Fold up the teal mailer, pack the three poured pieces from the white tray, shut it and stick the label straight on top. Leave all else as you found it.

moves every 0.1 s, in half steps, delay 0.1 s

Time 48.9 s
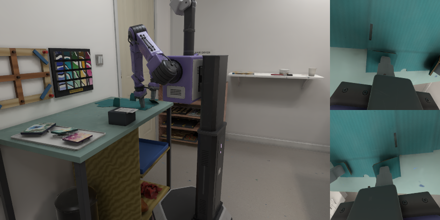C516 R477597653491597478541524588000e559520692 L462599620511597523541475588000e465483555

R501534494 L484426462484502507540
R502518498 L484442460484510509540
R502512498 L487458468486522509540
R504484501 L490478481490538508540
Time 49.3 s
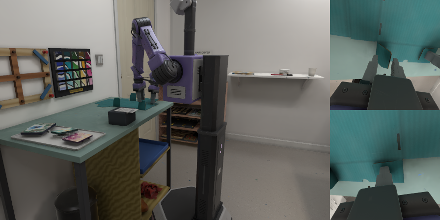C516 R477601652489597477541525588000e557522692 L459587614507599515545484588042e470474549

R506450508501500496500 L494490492495548505540
R516418530512500494500 L498496498497554505523
R524408548521496490540e526470496 L501496496499556506500e472512490
R521434542522472493540 L499496496499556506500
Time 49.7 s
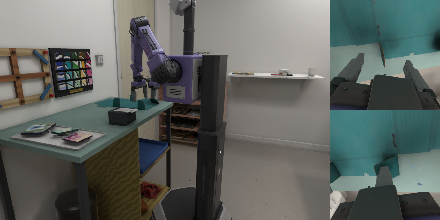C516 R479591656491598481541521589000e560519692 L458585612507599509570489570094e469474547

R513466523515444497540 L498498498499556506500
R504488511510426500540 L498498498497556505500
R501494506508420502540 L498498498497556503500
R503496505508420502523 L500498498497556503500
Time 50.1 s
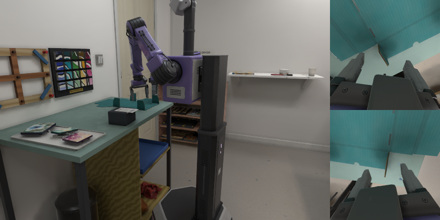C516 R481585660498599489508511599082e562516691 L458584612506600505592493540094e464475545

R503496503508420502500e491508502 L500496498499556506500
R502496500507420504500 L501496496499556506500
R502496502505420503500 L499498496499554506500
R503496503505420503500 L500498498499554506500
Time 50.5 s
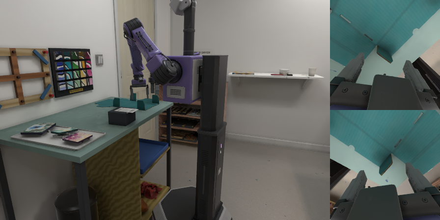C516 R481584661501600493457506590094e560517691 L458583611504600503600496504094e461477544

R503496503508420502500 L501498496497556505500
R504498501508420502500e500510502 L501498496497556503500
R504498501508424502500 L501498496499552504500
R502498500504448501500 L500500498499534504500
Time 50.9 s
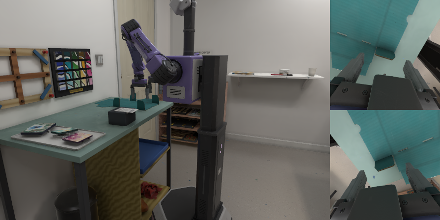C516 R482583661501600498417502556094e559517691 L458583611501600500595499468094e458479543

L500500500500516502500
hold
L500500500
hold
R500502500 L503502505
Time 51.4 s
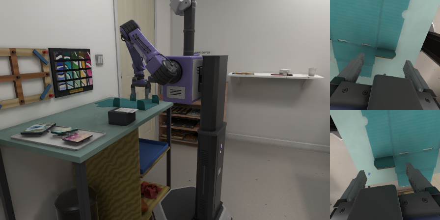C516 R482583661501600500409501542094e559518691 L458583611500600500590500457094e456480542

R500510498 L518520537508500494500
R500518498500500502500 L537540574517500487500e481544541
R500526500 L547554599522500482500
R500528500 L547556601522500482500
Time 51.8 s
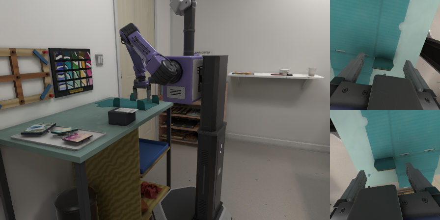C516 R482585661501600500409501542094e559519692 L463587619505600506590498457094e455483546

R500526500 L539560581518500486500
R500524498502502502500 L528558556512502490500
R500524498 L516550530
R500526498 L507538514504500499500
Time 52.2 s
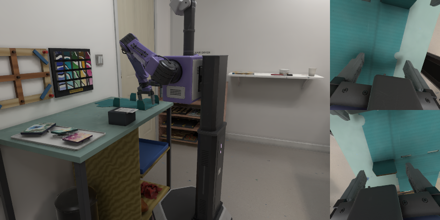C516 R482590661500600500410500543094e559520692 L469598633514598515590494457094e453495556

R498526498 L503528503
R496524499 L500520500
R484516507
R470506516e480506500
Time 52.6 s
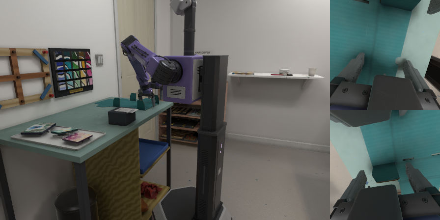C516 R482595661499600501410499543094e558522692 L470601634512598518590497457094e453497558

R465490517
R470474516
R470464516
R465464519 L502516498
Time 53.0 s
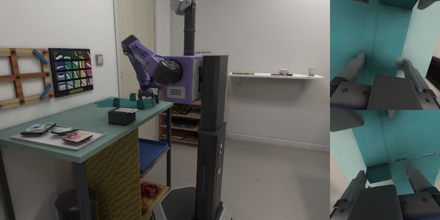C516 R477592663500600500410500543094e554522692 L469602634511598518590498457094e454497559

R456468523
R449476527
R444484530
R442494532e464504494
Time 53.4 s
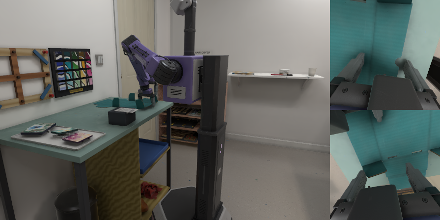C516 R470585667501600500410501543094e550518691 L469602634510598518590498457094e454497559

R442506532e462510494
R444518532
R451526528
R460532524 L504514499
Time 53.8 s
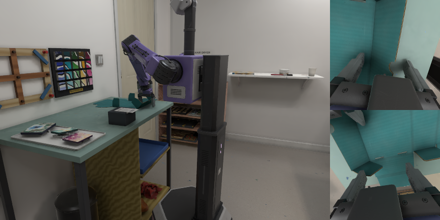C516 R460584671501600499410502543094e541518689 L469602634511598518590498457094e454497559

R476534517 L494506507498500498500
R487532511 L483496513502498502468
R496530507 L471494520502498502500
L467498521500500500460
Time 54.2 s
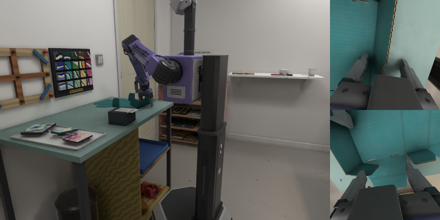C516 R455585673502600499410502543093e537519687 L467601635509598519591500458063e455496559

L474510515498500500466
R503522503 L484518509498500500464
R505500503 L493516505
R494466507
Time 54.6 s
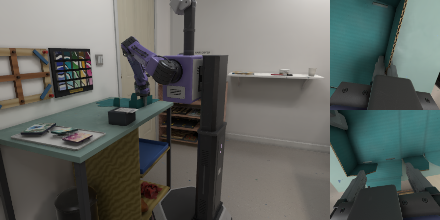C516 R456587674501600500410501543094e537519687 L463602638508598519590501457008e454499560

R456460521
R420478535e436502473
R400506543e414522462
R404530542
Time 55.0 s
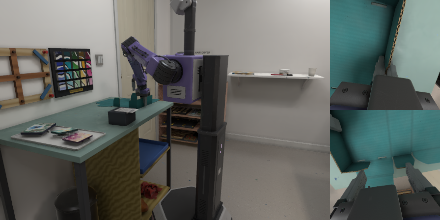C516 R447581678500600500410500543094e532517685 L463602638508598519590501456007e453499560

R434564528
R466586515
R490572508
hold
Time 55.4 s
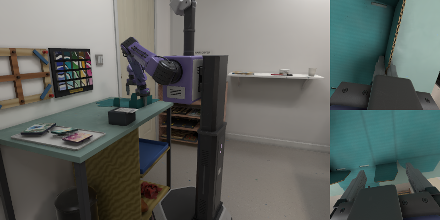C516 R436592682500600500410500543094e519524679 L463602638509598519590501456007e453499560

hold
hold
R498504502
R502504500
R519504498500504500500
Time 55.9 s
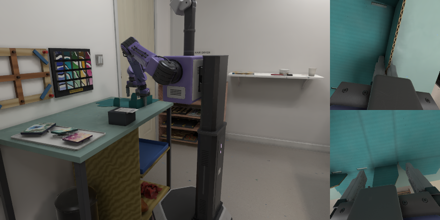C516 R436595683499600500410499543094e519526679 L463602638508598519590501456007e453499559

R535498498500506500500
R538488496500506500500
R530474494e535486518
R529468488497500495500e526484512
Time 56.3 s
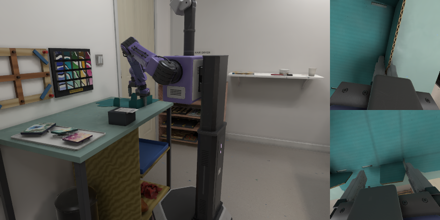C516 R441594682499600501411498545094e524524682 L463602638509598519590501456007e453499559

R535466483494500490500e521482509
R543468481493500486500e517484508
R548474478493500486500
R555490475492500488500
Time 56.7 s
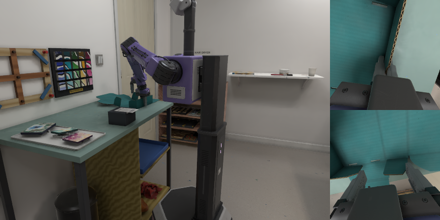C516 R447586679501600499411501546094e529520684 L463602638509598519590500456007e453499560

R555500475494500490500
R555510475497500495500
R548520478500500500500
R532530487503500505500
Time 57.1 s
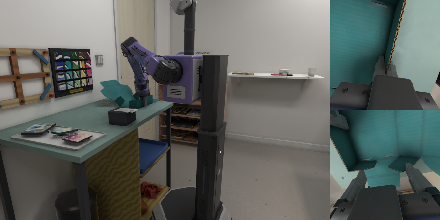C516 R456583675504600498411504546094e536518687 L463602638509598519590501456007e453499560

R515534495503500505482
R506534501502500502500
R502530502498500498478 L498514502498496498517
R502530502
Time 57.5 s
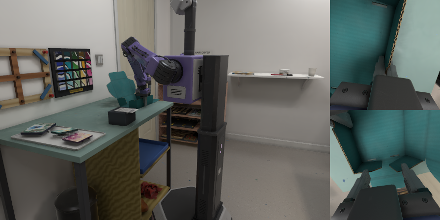C516 R461585673497600502411497546076e543518689 L463602638508598519590501456007e453499560

R499528504495500495497 L497506503
L494474507500500500500
L494432509500504500500e496474474
R499526504499500496500 L491396504e497456460
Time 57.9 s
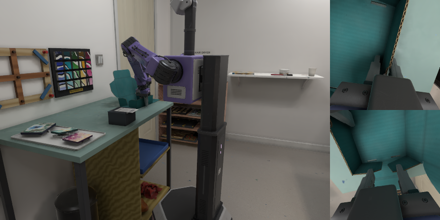C516 R461587673497600501411497546053e543519689 L463601638509598519590500457024e453499559

L484388490498498498500
L461412463495474497500
L436446436491446496500
L418476418489428495500
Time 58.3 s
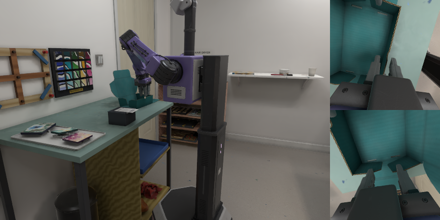C516 R461587673498600501411497546053e543519689 L461581635509598519592500460024e453489551

L410488410489420495500
L408496408487418495500
L408500408487418495476e510468455
L410510408487418495500e506478464
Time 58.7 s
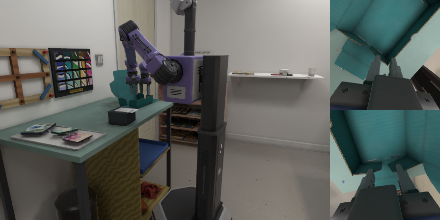C516 R461587673498600501411497546053e543519689 L445577619503599515600496508024e455480540

L410518408486418497500e504486474
L410526410486420497500e502492484
L413536413487420495500
L424556419487420495500
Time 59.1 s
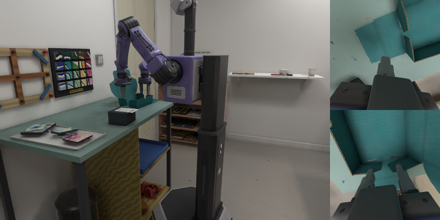C516 R461587673498600501411497546053e543519689 L429579601499600508582496557000e455477534

L438570431486424497500
L461556456490450498500
L481528483
hold
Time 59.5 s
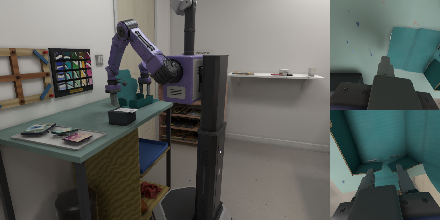C516 R461587673498600501411497546053e543519689 L418590587500600501547499588000e454479537

hold
hold
hold
L495504505500498500500
L494506509
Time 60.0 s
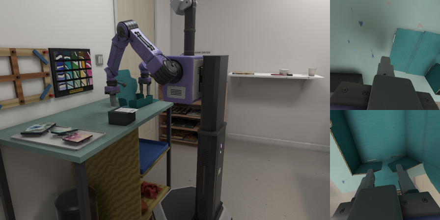C516 R461587673498600501411497546053e543519689 L417590587500600500546500589000e453479537

hold
L494504507
hold
hold
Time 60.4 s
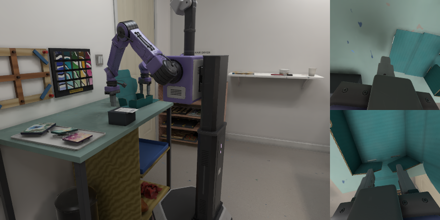C516 R461587673498600501411497546053e543519689 L417591587500600501545500589000e453480537

hold
R502524500 L494534507498502500500
R504524501497500495490 L492560508498504500500
R504524499 L492566506
R504518499498500498489 L493546505498504500500
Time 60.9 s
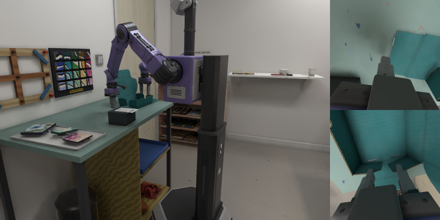C516 R461587673498600501411498546044e543519689 L416596588500600500546500589000e452483540

L497532503
L499526504500502500500
L504516511
L509506516
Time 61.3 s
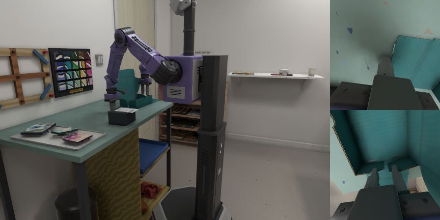C516 R461588672499600500411499546032e543519689 L416603589500600499547501588000e449487543

R502512500 L508498518503500497500
L507488516510500494500
L505474513521500488500
L507462514530500484500
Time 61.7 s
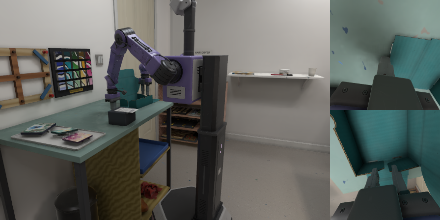C516 R462588672499600500411499546032e543519689 L416603590501600501547499588000e449487542

L509450523537500480500
L513442532540500478500
L519444541542500479500
L522458546540500478500
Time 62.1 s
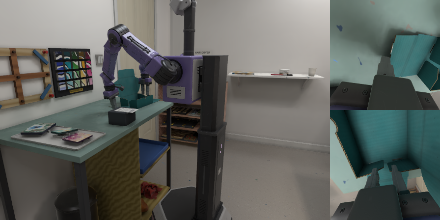C516 R462588672499600501411499546032e543519689 L418594593512597522546475585000e444486527

L521502542533500481500
L517540535526500485500
L513530534517496496500
L512492540511494505500
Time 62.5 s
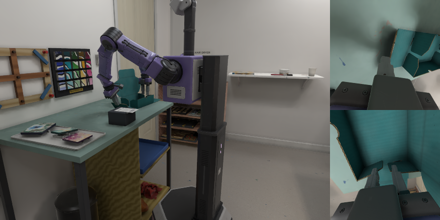C516 R462588672499600501411499546033e543519689 L422592600523588542542452577000e437493517

L515458544506492512500
L517452543503492515510
L515458542500492516509
L511468541500492516532
